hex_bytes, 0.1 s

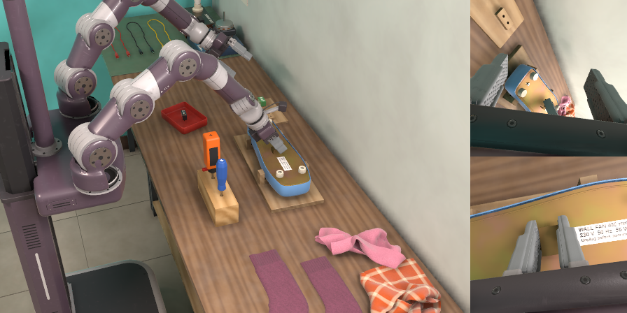R 148 1109 1536, 55 82 15, 29 -1 -96, 24. L 22 984 1838, 79 58 -18, 53 -80 -28, 94. Base. Camera 1206, 0 60 80, 100 -1 0

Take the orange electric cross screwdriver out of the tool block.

7FC8028067F47FE809FEC800800800800800800000800800800
